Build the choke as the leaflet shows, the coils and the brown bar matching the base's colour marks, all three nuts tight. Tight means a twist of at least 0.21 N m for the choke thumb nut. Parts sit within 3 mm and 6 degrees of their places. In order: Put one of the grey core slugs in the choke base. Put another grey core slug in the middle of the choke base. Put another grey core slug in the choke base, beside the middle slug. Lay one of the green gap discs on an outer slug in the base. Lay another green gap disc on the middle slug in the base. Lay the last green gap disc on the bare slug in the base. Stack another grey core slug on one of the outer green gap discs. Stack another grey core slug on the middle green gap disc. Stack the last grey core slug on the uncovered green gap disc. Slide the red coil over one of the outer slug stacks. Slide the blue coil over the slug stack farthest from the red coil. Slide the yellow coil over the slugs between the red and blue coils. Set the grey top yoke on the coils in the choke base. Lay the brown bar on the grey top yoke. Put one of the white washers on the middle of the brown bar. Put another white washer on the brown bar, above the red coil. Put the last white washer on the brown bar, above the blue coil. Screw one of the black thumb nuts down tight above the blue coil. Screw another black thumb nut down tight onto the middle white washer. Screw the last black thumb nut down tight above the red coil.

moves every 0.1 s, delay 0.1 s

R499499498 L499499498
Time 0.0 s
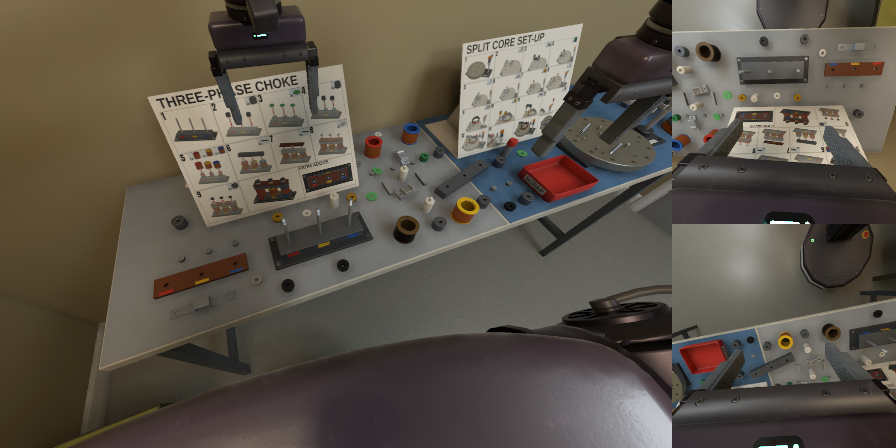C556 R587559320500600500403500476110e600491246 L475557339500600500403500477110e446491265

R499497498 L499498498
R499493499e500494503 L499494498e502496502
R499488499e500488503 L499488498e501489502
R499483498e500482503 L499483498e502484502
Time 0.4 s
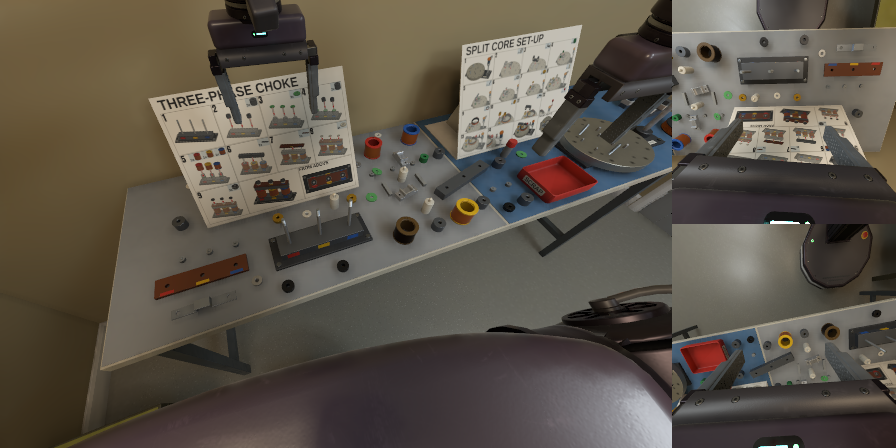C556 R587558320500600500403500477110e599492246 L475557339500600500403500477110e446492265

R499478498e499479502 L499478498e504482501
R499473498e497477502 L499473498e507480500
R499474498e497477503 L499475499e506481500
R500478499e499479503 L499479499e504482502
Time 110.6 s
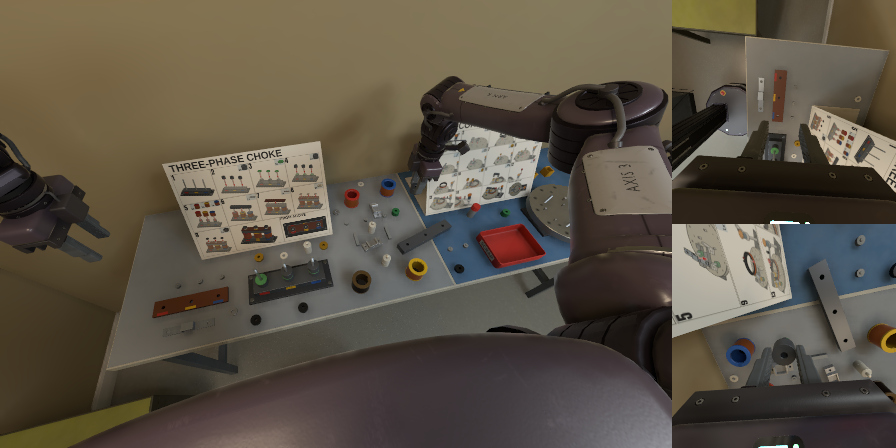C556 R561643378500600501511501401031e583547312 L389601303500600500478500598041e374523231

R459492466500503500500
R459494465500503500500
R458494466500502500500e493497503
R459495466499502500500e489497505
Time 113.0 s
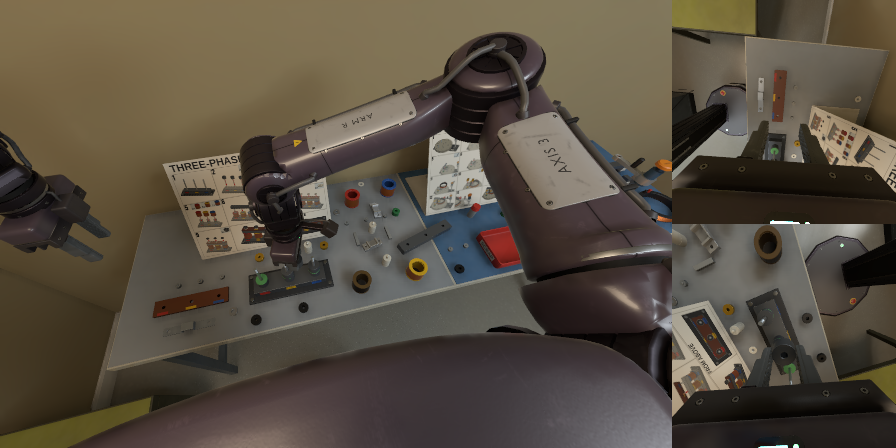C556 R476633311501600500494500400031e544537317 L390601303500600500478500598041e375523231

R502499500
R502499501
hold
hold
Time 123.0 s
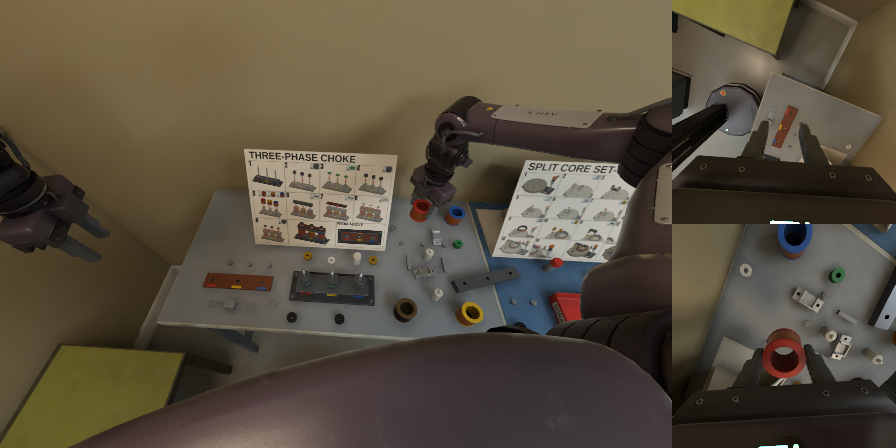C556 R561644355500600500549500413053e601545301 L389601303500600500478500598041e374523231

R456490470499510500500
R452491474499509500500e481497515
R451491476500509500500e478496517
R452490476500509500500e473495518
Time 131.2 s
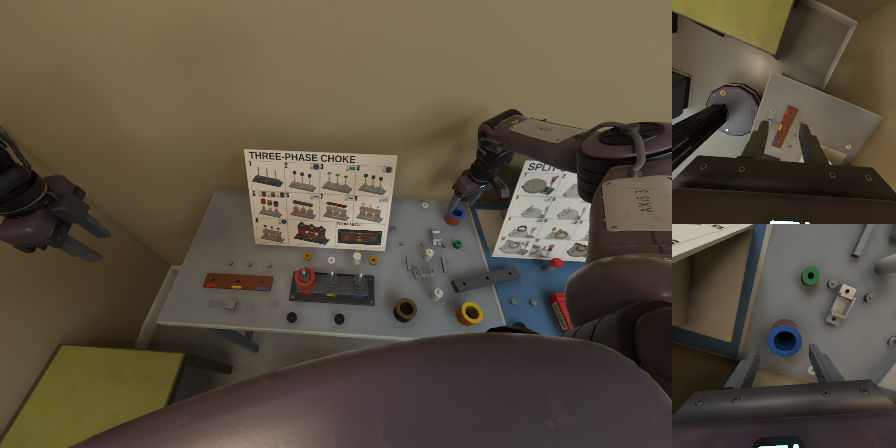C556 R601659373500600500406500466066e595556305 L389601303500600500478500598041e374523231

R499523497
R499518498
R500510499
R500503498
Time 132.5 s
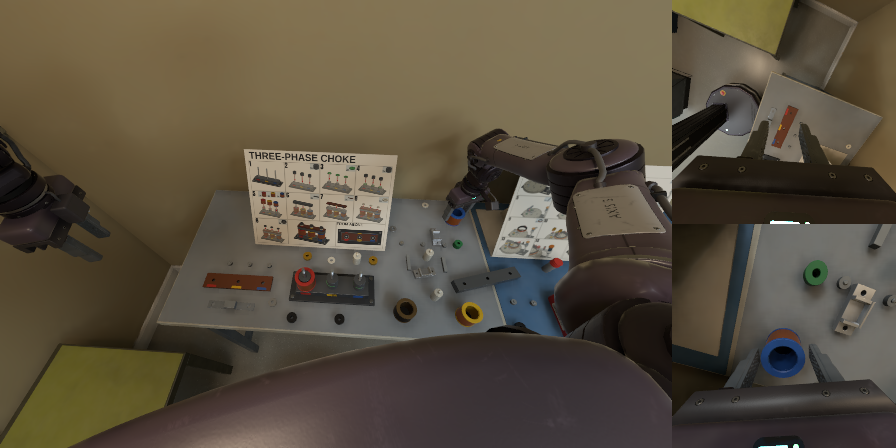C556 R601671372501600500406500467065e591562307 L389601303500600500478500598041e374523231

hold
hold
R500493498
R499482498
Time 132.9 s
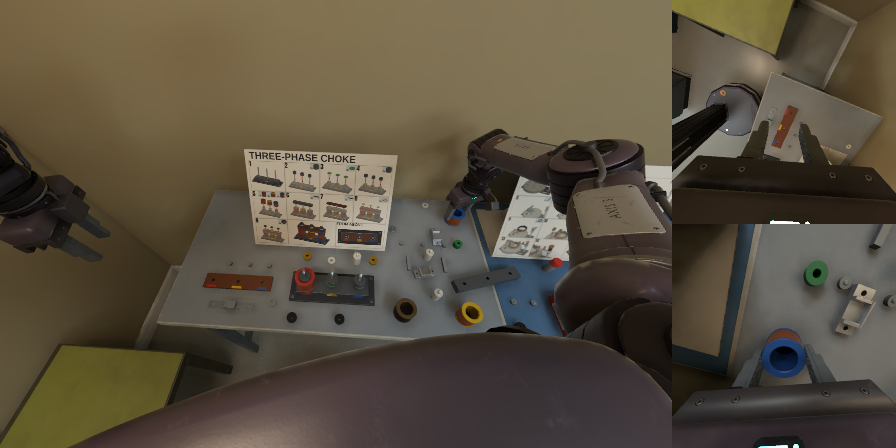C556 R601670372501600500406500467053e591562307 L389601303500600500478500598041e374523231

R499467498
R499453497
R493451492500497500500
R481459484500492500500e516475488 Le501500504
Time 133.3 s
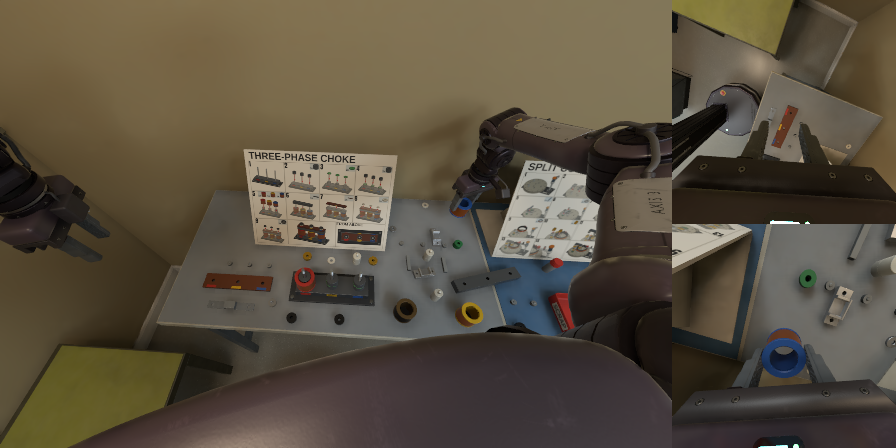C556 R601655371501600500406501466053e597554303 L389601303500600500478500598041e374523231

R470472477500489500500e515480487 Le501500504
R463483472499486500500
R459490469499484501500
R457491468500484501500
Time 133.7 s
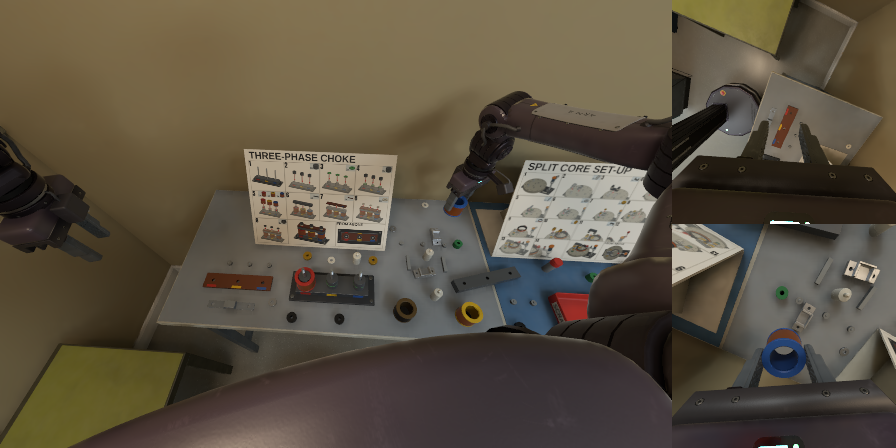C556 R587644361501600500414501449053e606545297 L389601303500600500478500598041e374523231

R458491468500484500500
R458491468499483500500
R458491468499483501500e498495502
R459492469500484500500e495494505
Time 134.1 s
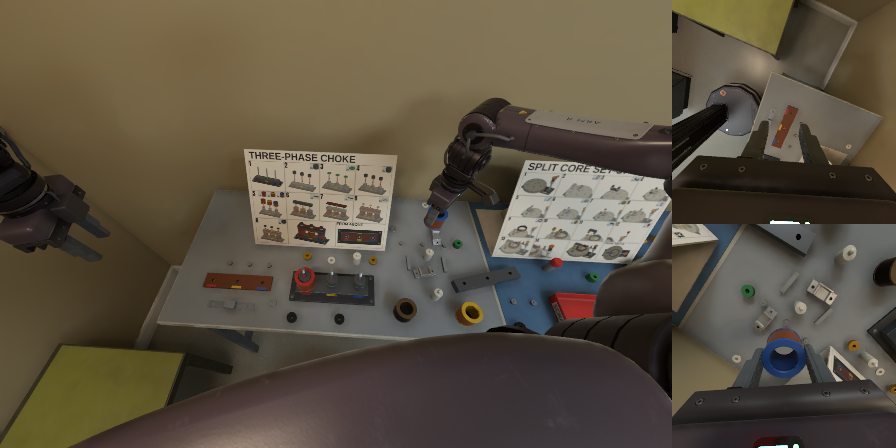C556 R568641348500600500430500428053e609545293 L389601303500600500478500598041e374523231

R458492469500484500500e491495509
R458492468499484500500e488496512
R458491469500484501500e486495513
R459491468500484501500e484495514
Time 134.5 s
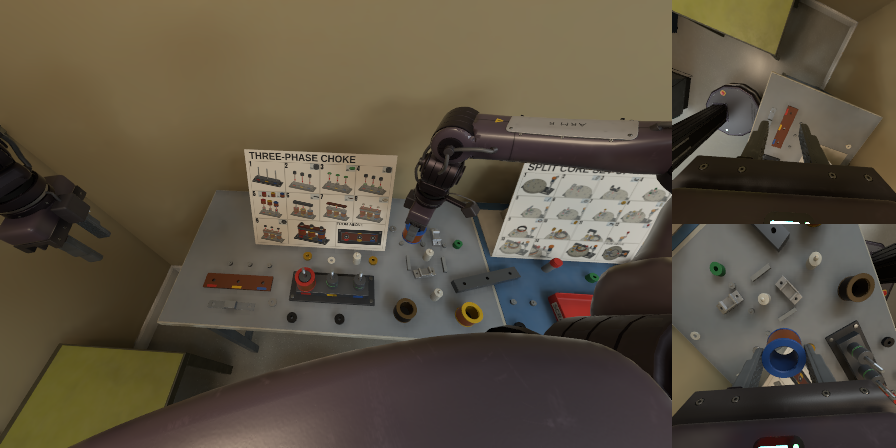C556 R551638336501600500447500415053e607542295 L389601303500600500478500598041e374523231

R459491468500484500500e479494518
R459493468500484500500e475495520
R459495469499484500500e469495522
R459496469499483500500e466496522
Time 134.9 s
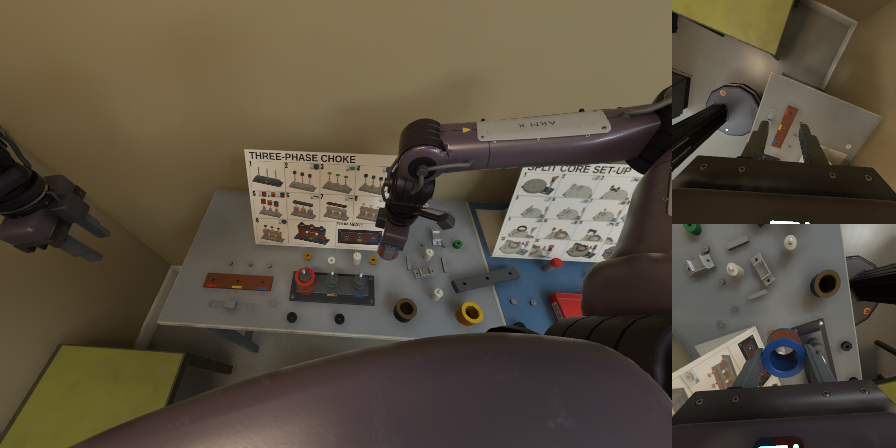C556 R531635320501600500473500404053e599540303 L389601303500600500478500598041e374523231

R464497473500485501500e468497518
R473498479500490501500
R484498486500494500500
R495499494500497500500
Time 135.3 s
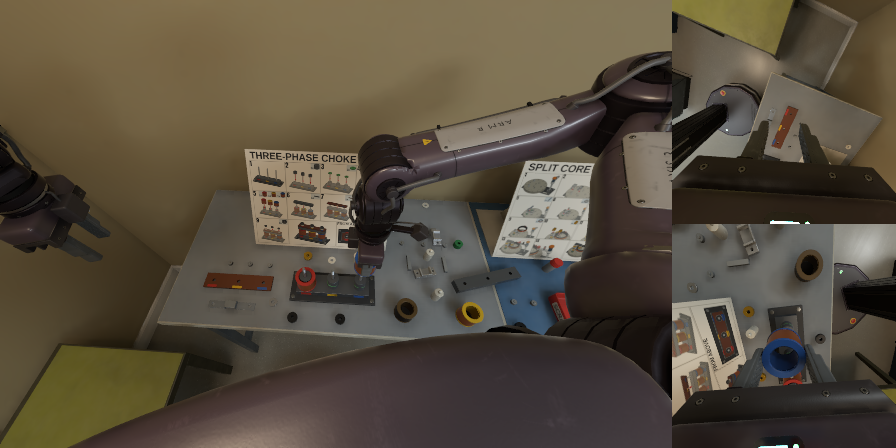C556 R516634310501600500493500400053e586538311 L389601303500600500478500598041e375523231

hold
hold
hold
hold
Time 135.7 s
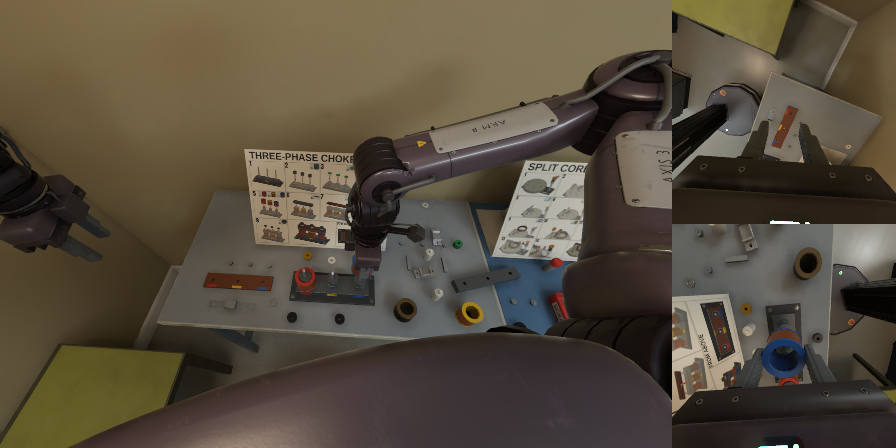C556 R515634309500600500494500400053e583538311 L389601303500600500478500598041e374523231

hold
R502498499
R502498500
hold
hold
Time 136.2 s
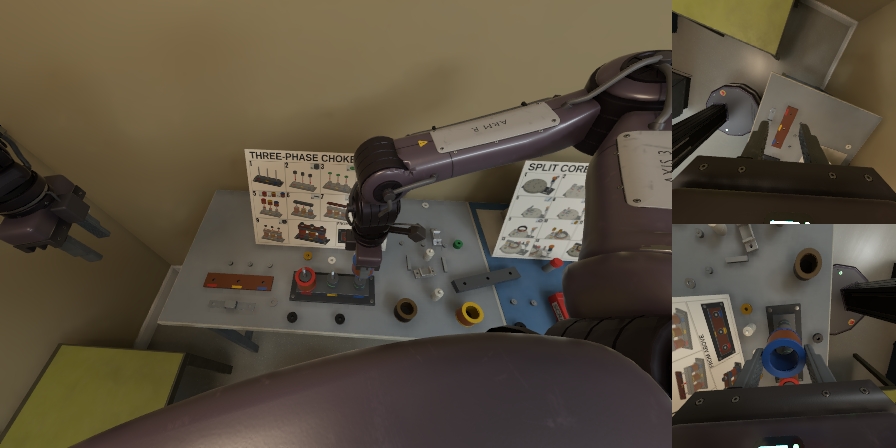C556 R516634310501600500494500400053e584538311 L389601303500600500478500598041e375523231

hold
R501505498
R501513498
R501521498
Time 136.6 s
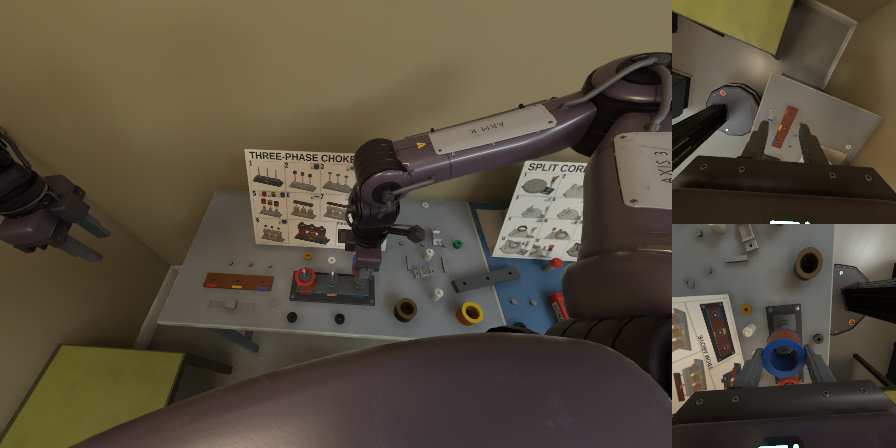C556 R516636310501600500494500400053e584539312 L389601303500600500478500598041e375523231

R501526498
R501524498
R501519498
R501512499
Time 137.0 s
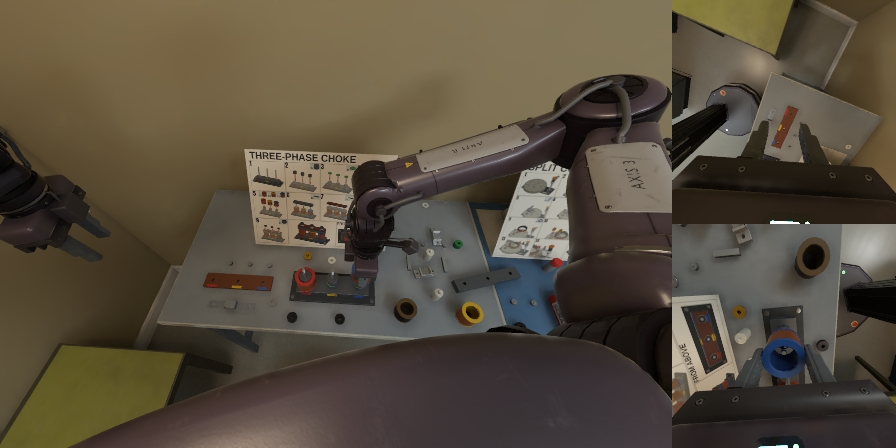C556 R516647309501600500494500400053e582545313 L389601303500600500478500598041e375523231

R501507499
R501506499
R501507499e497501501
R501513499e495504502
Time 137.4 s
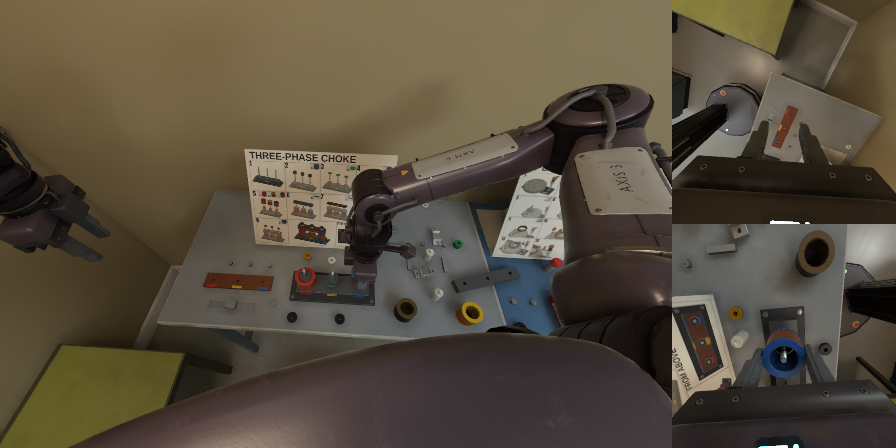C556 R516651309501600500494500400053e581548313 L389601303500600500478500598041e375523231

R501518499
R501520499
R501519499
R501513499
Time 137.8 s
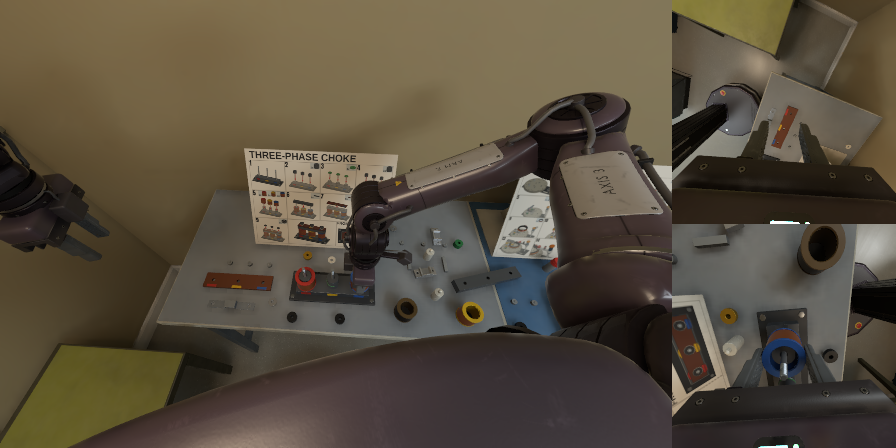C556 R516659309501600500494500400053e579551314 L389601303500600500478500598041e375523231

R501506499500500500510
hold
R501500499
hold
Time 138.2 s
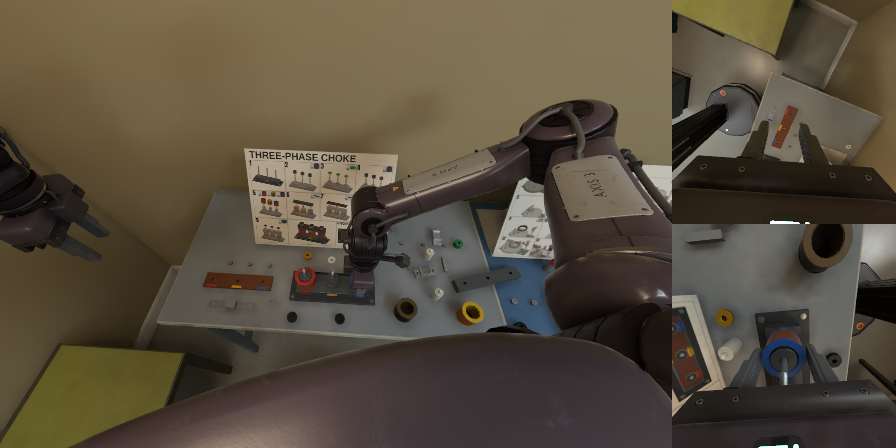C556 R516662309501600500494500400058e578553315 L389601303500600500478500598041e375523231

hold
hold
R501489499
R501476499
R501464499e508479498 Le500499503
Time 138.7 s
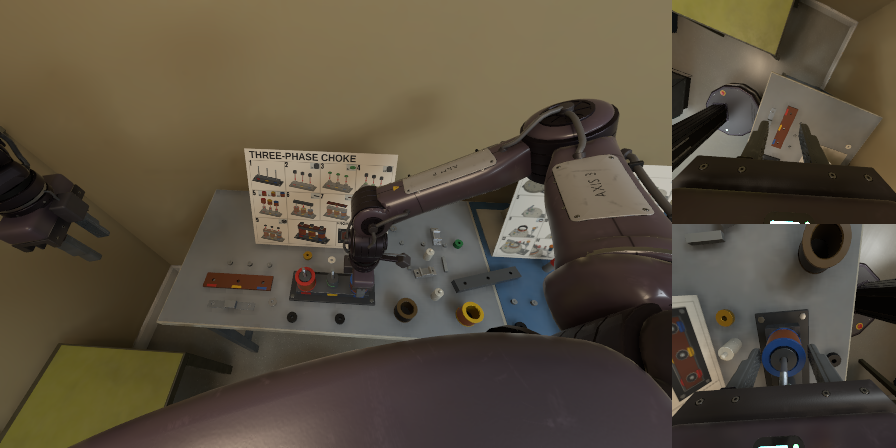C556 R516660309501600500494500400063e578552314 L389601303500600500478500598041e375523231

R502456499500500501503e508474496
R506458502500499500500
R513466506500497500500
R525484513499493500500
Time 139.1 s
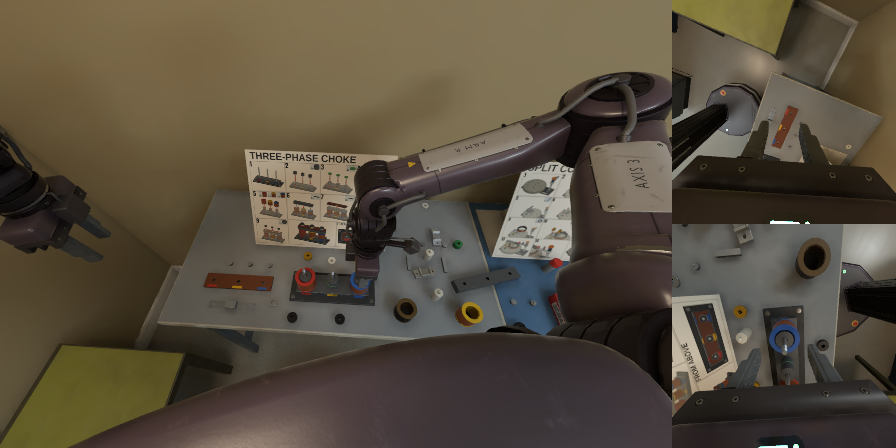C556 R517644310500600500495500400063e583543312 L389602303501600500478500598041e374524231

R535501519499489500500
R540512522500488500500
R542517522501488500500
R541519522500488500500e520505485
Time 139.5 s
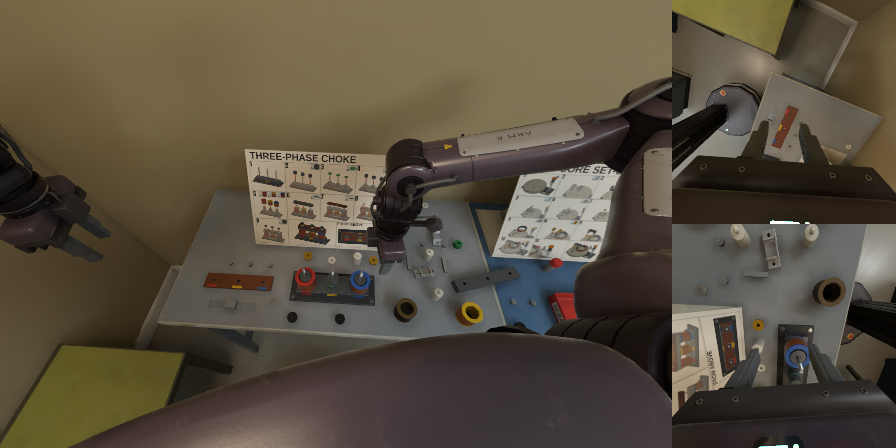C556 R530642318500600500509500400066e596542305 L389602303500600500478500598041e374524231

R539520522500488500500e516508487
R539519522501488500500e515513487
R538518520501489500500e512511489
R530514516501491500500e506507494
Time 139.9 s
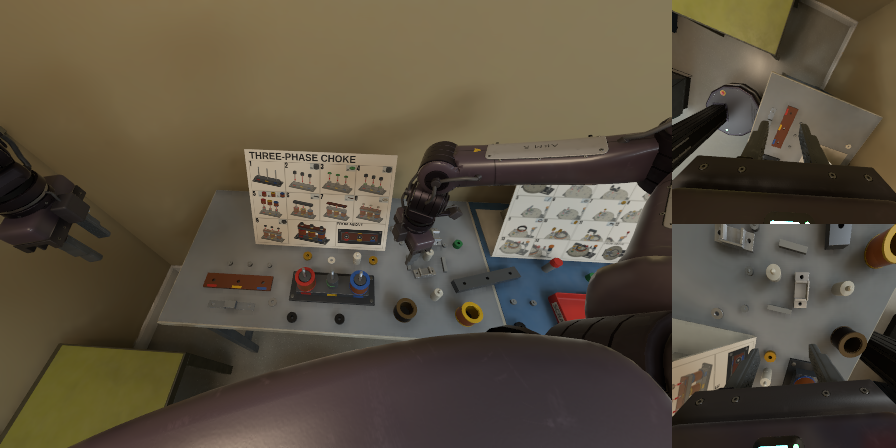C556 R548651328500600499528499404066e605546298 L389601303500600500478500598041e374524231

R521509511501493500500e504506496
R510504505e501505499
hold
hold
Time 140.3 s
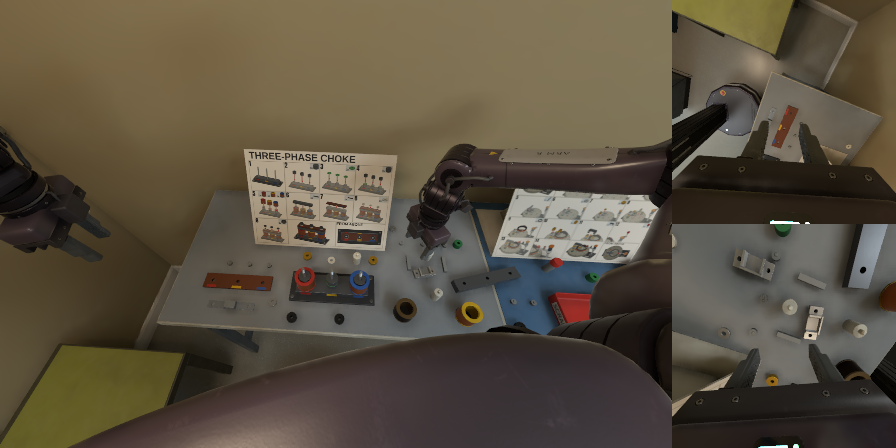C556 R557655333500600500537500407066e608548294 L389601303500600500478500598041e374524231

R500500498
B499500499
B495501490
B487502474
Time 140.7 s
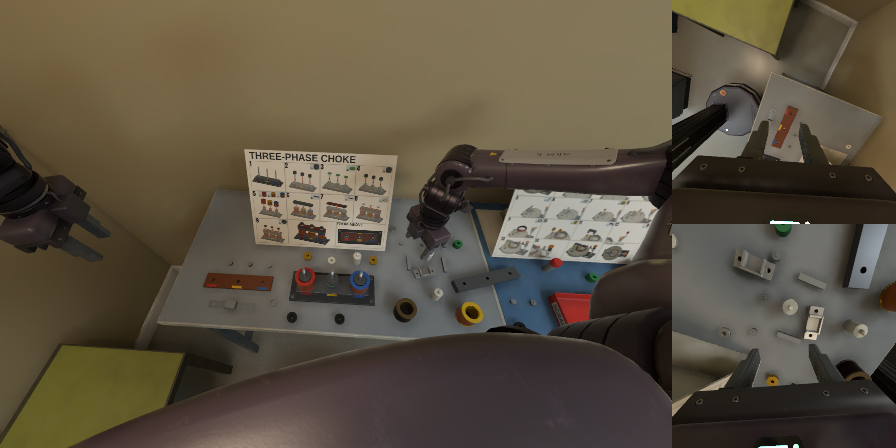C556 R557656333500600500537500407066e609548294 L389602303500600500478500598041e374524231

R501498498500500500500 B479504458
R502498496 B472506446
B469507440
B469506440
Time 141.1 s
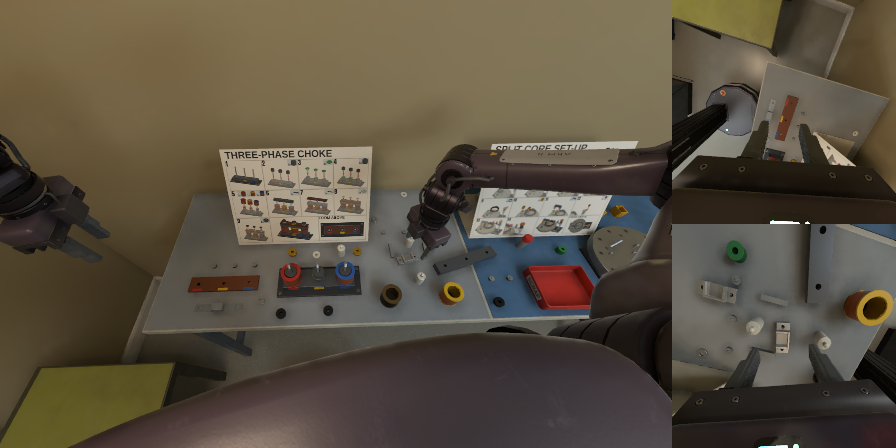C556 R557656332500600500537500407066e609548293 L390601302500600500478500598041e374524229

B473506446
B479505458
B488503474
hold
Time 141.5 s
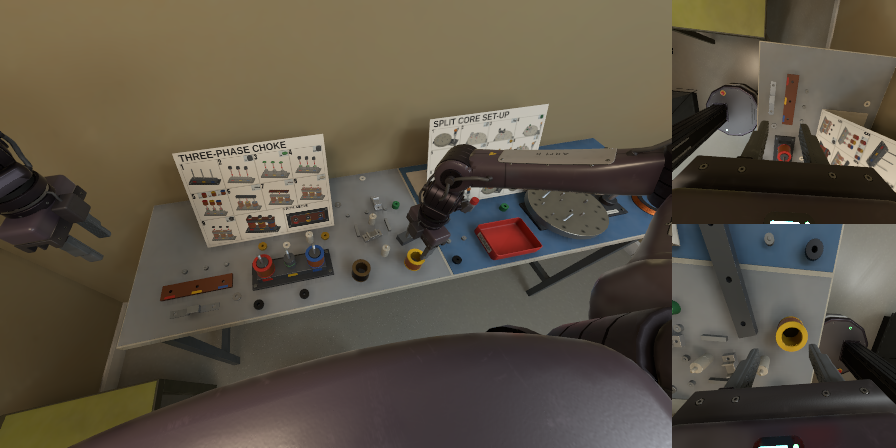C555 R557656334500600500537500407066e608549294 L389601304500600500478500598041e373524234

hold
hold
hold
hold
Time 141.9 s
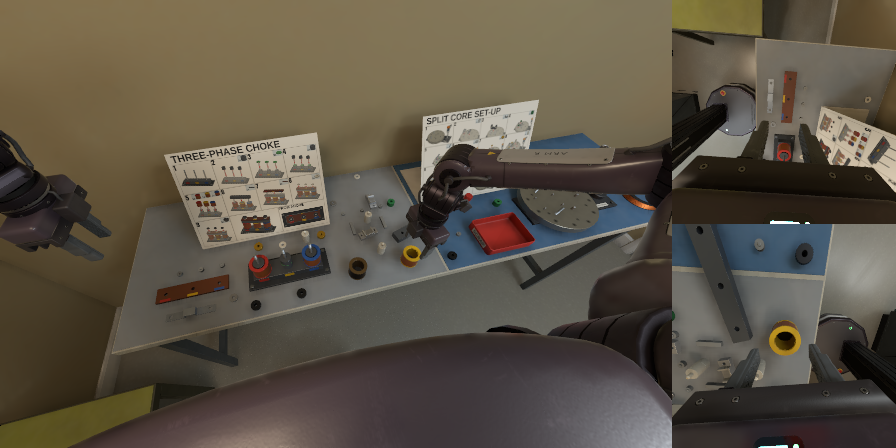C556 R557656333500600500537500407066e608548294 L389602303500600500478500598041e375524231

hold
hold
hold
hold
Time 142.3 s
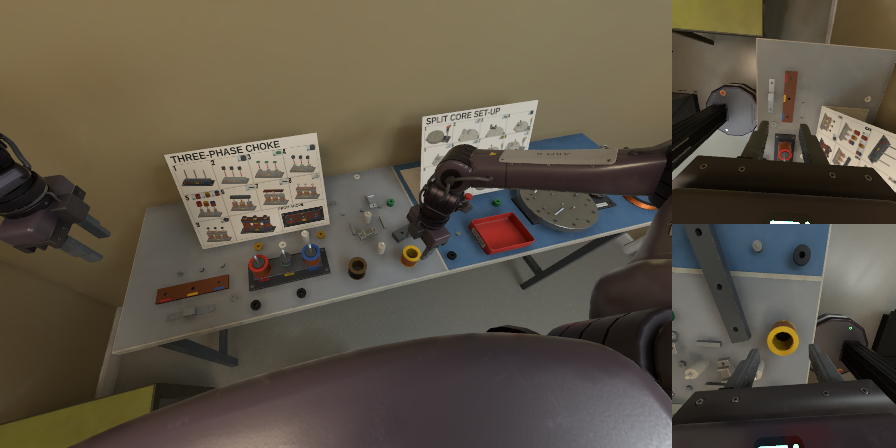C555 R557656333500600500537500407066e608548295 L389601303500600500478500598041e374524232

hold
R500509499
R500519498
R500527499
